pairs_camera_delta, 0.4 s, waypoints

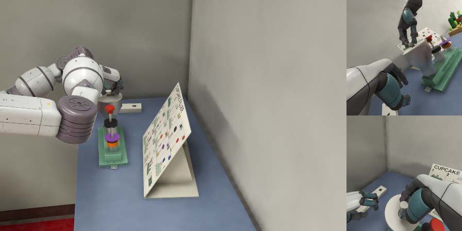R -292 -111 1720, -15 64 76, 95 -12 29, 19, tips 22 37 153, 34 77 155, 9 77 155. L -353 -73 1900, 41 86 29, -86 26 43, 29, tips 22 -33 153, 34 -83 154, 9 -83 154. Base. Camera 914, 3 -89 -45

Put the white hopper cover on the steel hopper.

R: position x=+0 y=+2 z=+1 rotation rx=+0.1 ry=-2.3 rz=-1.3 grip=+2 thumb thumb_x=+0 thumb_y=-1 thumb_z=+0 index index_x=-1 index_y=+1 index_z=+0 middle middle_x=+0 middle_y=+1 middle_z=+0 | L: position x=+0 y=+0 z=+0 grip=-1 thumb thumb_x=+0 thumb_y=+1 thumb_z=+0 index index_x=+0 index_y=-1 index_z=+0 middle middle_x=+0 middle_y=+0 middle_z=+0 | base forward=+0 left=+0 turn_left=+0.0
